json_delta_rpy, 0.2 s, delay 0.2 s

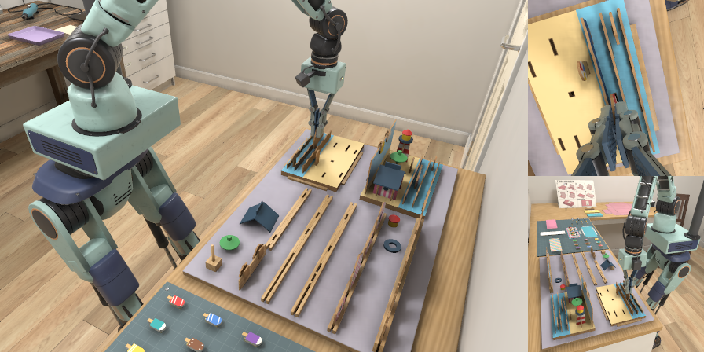R 400 353 99, 0 0 -100, -100 0 0, 2. Base. Camera 718 -564 662, -37 71 -60, 88 47 1

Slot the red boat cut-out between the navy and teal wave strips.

{"arm": {"grip": 0.00}}
